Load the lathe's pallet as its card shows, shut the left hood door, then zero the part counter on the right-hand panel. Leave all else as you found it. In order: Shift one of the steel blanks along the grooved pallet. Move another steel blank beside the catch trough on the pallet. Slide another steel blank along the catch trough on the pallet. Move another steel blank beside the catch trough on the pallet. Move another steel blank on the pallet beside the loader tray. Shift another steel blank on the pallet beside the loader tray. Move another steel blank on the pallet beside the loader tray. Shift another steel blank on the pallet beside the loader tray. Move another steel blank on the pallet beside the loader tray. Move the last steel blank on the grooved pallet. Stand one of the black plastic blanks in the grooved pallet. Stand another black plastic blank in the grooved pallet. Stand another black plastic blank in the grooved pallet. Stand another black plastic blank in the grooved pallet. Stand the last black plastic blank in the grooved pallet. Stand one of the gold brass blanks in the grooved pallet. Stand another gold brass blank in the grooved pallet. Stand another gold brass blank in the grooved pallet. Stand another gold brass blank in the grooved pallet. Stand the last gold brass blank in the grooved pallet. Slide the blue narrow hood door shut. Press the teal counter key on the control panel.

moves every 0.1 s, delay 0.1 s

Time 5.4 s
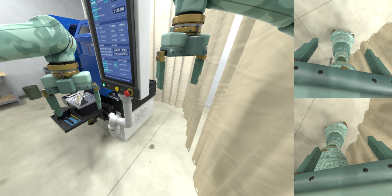C528 R524527320501600500594499535110e589494297 L442550321501600501594499535110e402509261 E480528

hold
E510503
L500500499 E533509
E567518
R500499499 E600527
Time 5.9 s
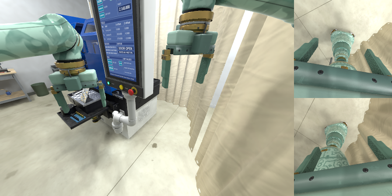C530 R534527317501600500597499524110e596493287 L452549327501600500597499525110e406509272 E486530

R500499499 E623534
E631536
E622534
E597527
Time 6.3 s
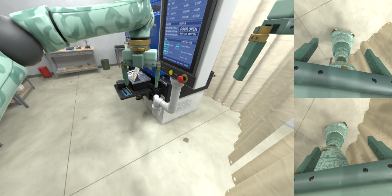C538 R575523290501600499596499472110e614490232 L509546338501600500596499473110e442505314 E516538

E562517
hold
hold
hold
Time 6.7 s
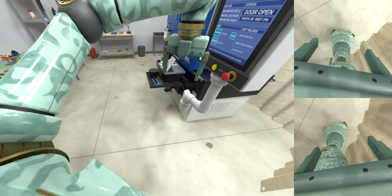C542 R586522273500600499588499453110e612489209 L532545335501600500588499453110e462504325 E528541

hold
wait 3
B501501499
B502504498
B503507497
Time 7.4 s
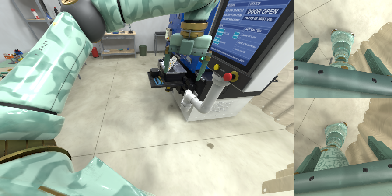C542 R586522273500600499588499452110e612489209 L533545335501600500588499453110e462504326 E529541

B504511496
B506514495
B508517493
B509520492
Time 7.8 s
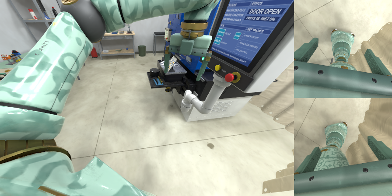C542 R586522273500600499588499452110e612489209 L533545335501600500588499453110e462504327 E529541

B510523490
B512527489
B513530488
B515532487
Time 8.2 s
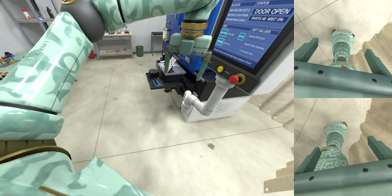C542 R586522273500600499588499452110e611489210 L533545335501600500588499453110e461504328 E529541

B516535486
B517538484
B518541483
B520544482
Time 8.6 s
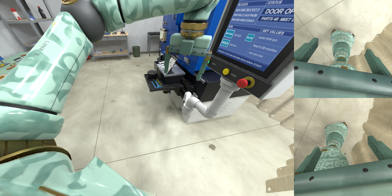C542 R586522273500600499588499452110e612489209 L532545335501600500588499453110e462504326 E529541

B521545482
B522548481
B523551479
B524552478
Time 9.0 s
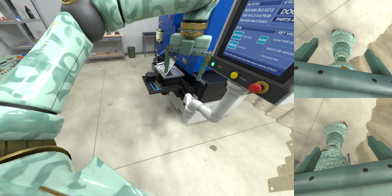C542 R586522273500600499588499452110e610489210 L532545335501600500588499453110e461504328 E529541

B526555477
B526557477
B527559476
B528561475
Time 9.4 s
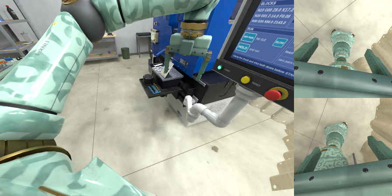C542 R586522273500600499588499452110e610489210 L533545335501600500588499453110e461504329 E529541

B529562474
B530564473
B531565473
B531567473
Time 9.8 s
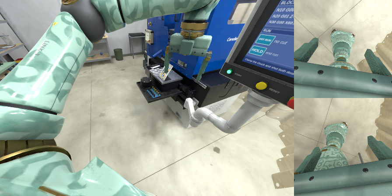C542 R586522273500600499588499452110e610489211 L533545335501600500588499453110e461504329 E529541

B531567472
B532569471
B533570471
L500500501 B533570472
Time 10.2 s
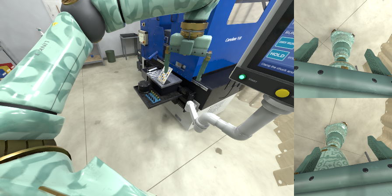C542 R586522273500600499588499452110e610489211 L533545335501600500588499453110e461504330 E529541

B533570471
B533571471
B533571471
B534572470
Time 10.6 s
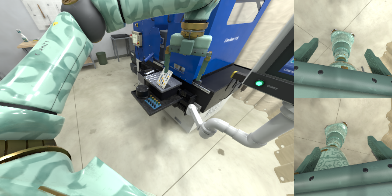C542 R586522273500600499588499452110e609489211 L533545335501600500588499453110e461504329 E529541

B534572470
B533572471
B533571471
B533570471
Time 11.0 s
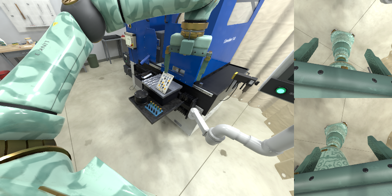C542 R586522273500600499588499452110e610489210 L533545335501600499588499453110e461504329 E529541

B533570471
B532569472
B532568472
B531567472
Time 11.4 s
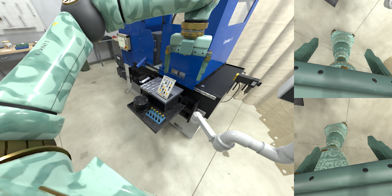C542 R586522273500600499588499452110e610489210 L533545335501600500588499453110e461504329 E529541

B531566472
B530564474
B529563474
B529562474
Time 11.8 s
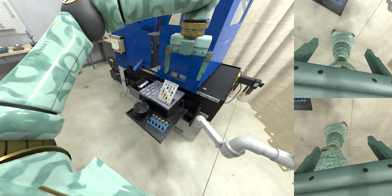C542 R586522273500600499588499452110e610489210 L533545335501600500588499453110e461504329 E529541

B528560476
B527559476
B525556477
B525554478
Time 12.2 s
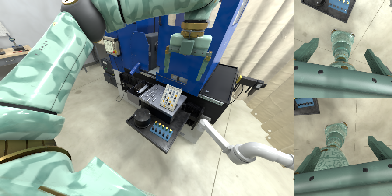C542 R586522273501600499588499452110e610489210 L533545335501600499588499453110e461504328 E529541

B524552479
B523549480
B522548480
B520545481
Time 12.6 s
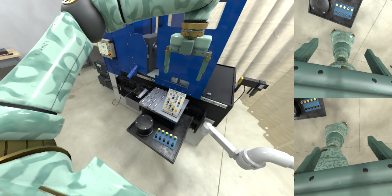C542 R586522273501600499588499452110e611489210 L533545335501600500588499453110e461504328 E529541

B519542483
B518539484
B517537485
B515534486
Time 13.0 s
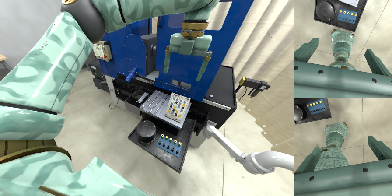C542 R586522273500600499588499452110e611489210 L533545335501600500588499453110e461504327 E529541

B514531487
B513529488
B511525490
B510522491
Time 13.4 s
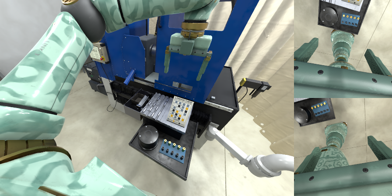C542 R586522273501600499588499452110e612489209 L533545335501600500588499453110e462504327 E529541

B509519492
B507516494
B505512495
B504509496
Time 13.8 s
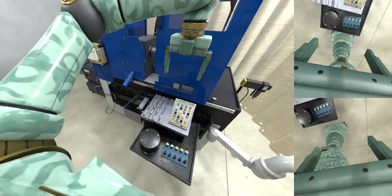C542 R586522273501600499588499452110e612489208 L533545335501600499588499453110e462504326 E529541

B503506497
hold
hold
hold
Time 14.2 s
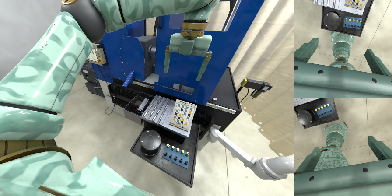C542 R586522273501600499588499452110e612489208 L533545335501600499588499453110e462504325 E529541

hold
hold
hold
hold
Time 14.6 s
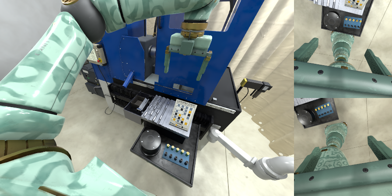C542 R586522273500600499588499452110e612489209 L533545335501600500588499453110e462504326 E529541

hold
R503502502501500499496 L493499501502500499497
R507506506503500499482 L484498504503500498487
R512512512505500498500 L470497509506500497500
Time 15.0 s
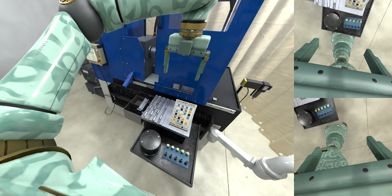C542 R588523274501600501588499452092e613489209 L530545336502600502588499453097e458504326 E529541

R518517517507500496485 L459496513509500495489
R522520520509500495500 L451496515511500494500
R524521521510500495484 L446495516511500494488
R525522522510500495500 L445495516511500495500
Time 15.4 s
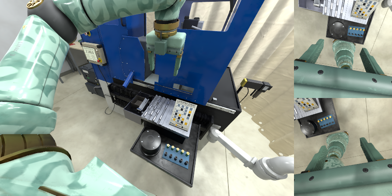C542 R597531282507599513588500453061e618495209 L510543341510598517588499453074e435507327 E529541

R525522522510500495485 L446494516511500495489
R525522522510500494500 L446494516511500494500
R525521522510500494487 L446495516511500494490
R523520521510500495500 L448495515511500495500
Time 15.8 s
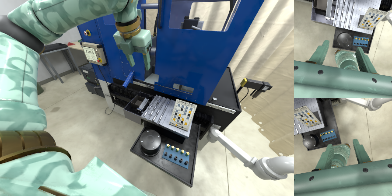C542 R607541292515595526588499453033e622502209 L487541348519592533588499452053e410515321 E529541

R522518519509500496495 L453495514510499496497
R517513513507500497500 L466496510508499497500
R511509508504500498500 L479497506505500498500
R505504504502500498500 L490499503
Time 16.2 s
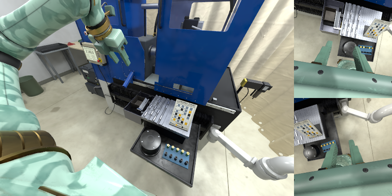C542 R614547298518592535588500453028e625507209 L472540352524587544588500453050e396524314 E529541

hold
L499500501
hold
hold
hold
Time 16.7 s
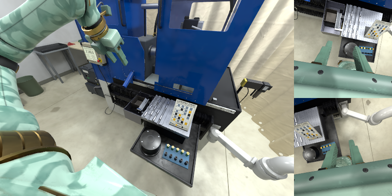C542 R615547298519591536588500453028e625508209 L471540353524587544588500453050e395524314 E529541

B500502500
B501506498
B501513496
B501520494
R498499501500500500500 B502526493
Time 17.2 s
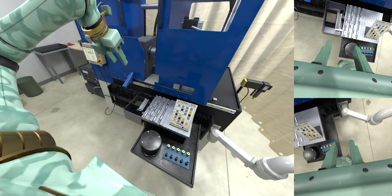C542 R615548298519591536588500453028e623508210 L471540353523587544588500453050e394524315 E529541

R498499500 B503532491
B504538489
B504544487
B504548486
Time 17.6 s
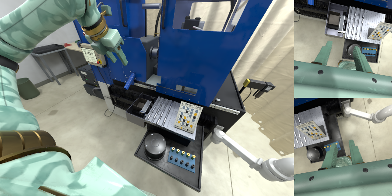C542 R615547298519591536588500453028e622508210 L471540353524587544588500453050e393524316 E529541

B505552485
B505555485
B505557484
B506558483
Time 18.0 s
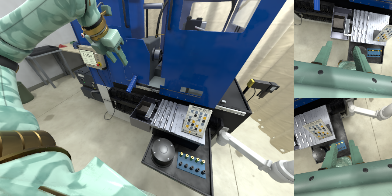C542 R615547298519591536588500453028e622508210 L471540353524587544588500453050e393524316 E529541

B506558483
B505559483
B505557484
B505554485
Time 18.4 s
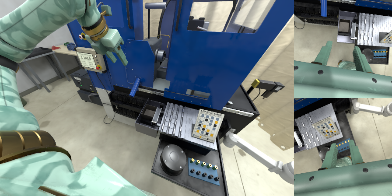C542 R615547298519591536588500453028e623508210 L471540353524587544588500453050e394524315 E529541

B505552485
B505547486
B504544488
B503538490
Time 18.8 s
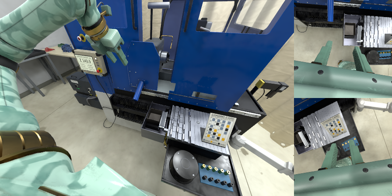C542 R615547298519591536588500453028e623508210 L471540353524587544588500453050e394524315 E529541

B503532491
B502526492
B502520494
B501513496
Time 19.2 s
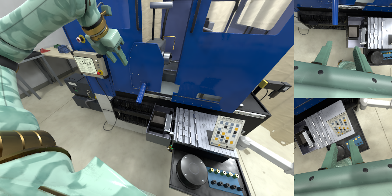C542 R615547298519591536588500453028e624508209 L471540353524587544588500453050e395524314 E529541

hold
hold
hold
L501499499
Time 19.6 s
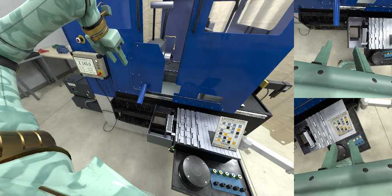C542 R615547298519591536588500453028e625508209 L471540353524587544588500453050e395524314 E529541

hold
hold
hold
hold
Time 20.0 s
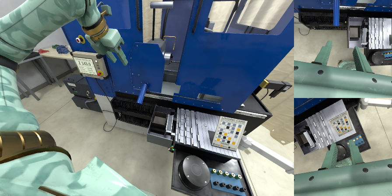C542 R615547298519591536588500453028e625508209 L471540353524587544588500453050e396524313 E529541

R500501499 L500500499
R500503500e501505501 L500504500e501505501
R500508500e502511502 L500508500e501511502
R500513500e502516502 L500513501e502516503
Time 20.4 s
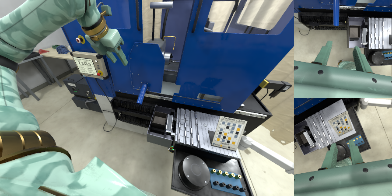C542 R615547298519591536588500453028e625509209 L471540353524587544588500453050e396525314 E529541

R500517500e503519502 L500516501e501520503
R500520500e503522502 L500520500e501522503
R500524500e504525502 L500524499e501525503
R500526500e504527503 L500527500e500527503
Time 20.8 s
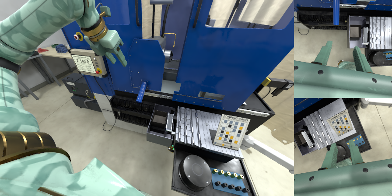C542 R614548297519591536588500453028e626511208 L470541352524587544588500453050e395528314 E529541

R500525500e504526503 L500525500e501526504
R500522500e504524503 L500521500e501523503
R500519500e503522502 L500519500e501520503
R500519500e503522502 L500519500e501521503
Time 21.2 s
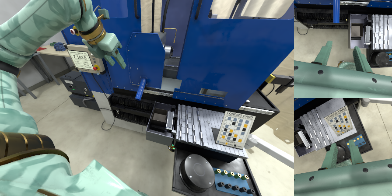C542 R613550295519591536588500453028e626513207 L469542349524587544588500453050e394529313 E529541

R500521500e503523503 L500522499499500500500e501523504
R500521500499500500500e504523503 L500521500e502523504
R500520500e503522503 L500519500e501522504
R500521499e504524502 L500521500e501523504
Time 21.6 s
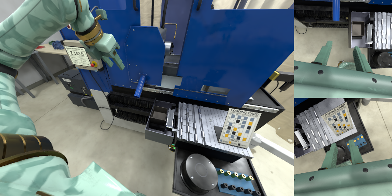C542 R611550292519592535588500453028e626513206 L468542347524587543588500453050e393530312 E529541

R500521499e504524502 L500521500e501523504
R500519500e504523502 L500519500e501522504
R500520500e504523502 L500520500e501523504
R500523500e505525502 L500523500e501524504
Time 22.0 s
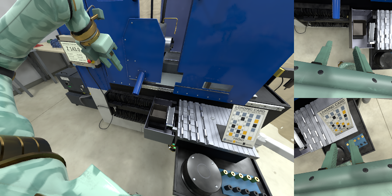C542 R610549289519592535588500453028e627514204 L466541344524587544588500453050e392530310 E529541

R500522500e505524502 L500522500e501523504
R500518500e504522502 L500518499e501520504
R500519499e504523503 L499518499e502522505
R500521499e505524503 L499520500e501523504
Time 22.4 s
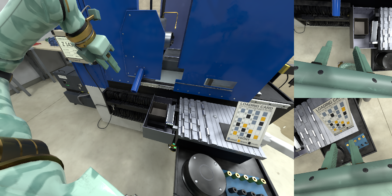C542 R608549286519592535588500453028e627515201 L465541341524587544588500453050e390531308 E529541

R500519500e504522503 L500519500e501520504
R499519500e504523503 L500520500e501521504
R499521499e505526503 L500522499e502524505
R500523500e506528503 L500524500e502526505
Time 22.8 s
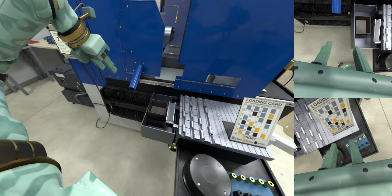C542 R606549282519592535588500453028e627516199 L463541337524587543588500453050e388532306 E529541

R500524499e506528504 L500523499e502526505
R500521499e505526503 L499520499e502525505
R500520499e505526504 L499520499e502525505
R499519499e506527504 L499520499e502525506
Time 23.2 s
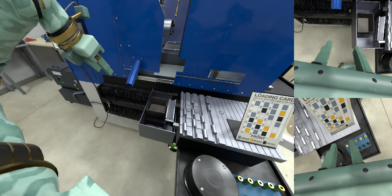C542 R604548278519592535588500453028e627518196 L460540332524587544588500453050e386532304 E529541

R500516499e505525505 L500517499e504523507
R499512499500500500500e504520504 L500512499e503517507
R499507499e503513502 L499507499e502510505
R499502498e502506501 L499503498501500500500e500505501
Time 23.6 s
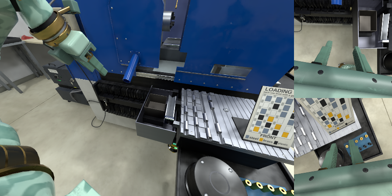C542 R601545273519592535588500453028e626517193 L458537328524587544588500453050e385531302 E529541

R499501498500500500500 L499501498
hold
hold
hold
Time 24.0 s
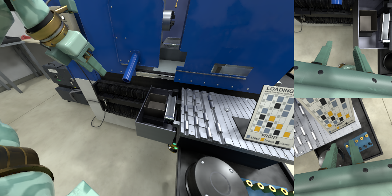C542 R601546273519591536588500453028e626517193 L458538327524586544588500453050e385531302 E529541

hold
Re498495498
Re496489494
Re495486492
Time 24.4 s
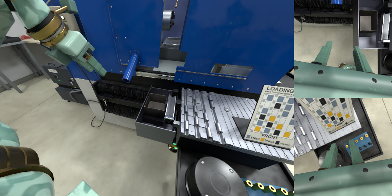C542 R601546273519592535588500453028e625515192 L457538327524586544588500453050e385531302 E529541

Re494485492
Re494485492
Re494487494
hold
